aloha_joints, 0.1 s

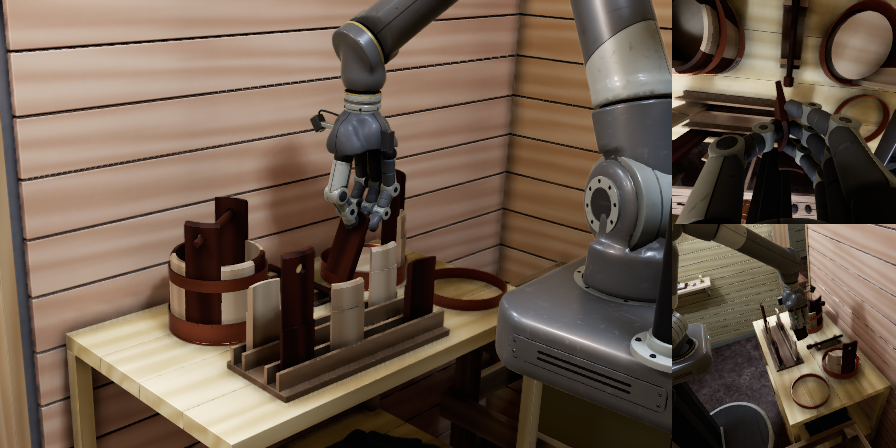R joints 29 22 29 110 -29 59 81, 562 -42 187, 3 0 -100, -1 -100 0, 2, tips 0 -12 175, 30 9 177, 0 13 178, -30 8 177. Torso joints 804. Base. Camera -373 1008 630, 65 -69 -31, -73 -69 2
[0.508, 0.378, 0.503, 1.914, -0.510, 1.026, 1.416, 0.01, 0.000, -0.012, 0.175, 0.030, 0.009, 0.177, 0.000, 0.013, 0.178, -0.030, 0.008, 0.177, 0.804, 0.000, 0.000, 0.000]

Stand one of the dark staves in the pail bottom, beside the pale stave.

[0.509, 0.405, 0.452, 1.866, -0.459, 1.057, 1.548, 0.00, 0.000, 0.016, 0.160, 0.030, -0.005, 0.171, 0.000, -0.004, 0.172, -0.030, -0.006, 0.171, 0.804, 0.000, 0.000, 0.000]
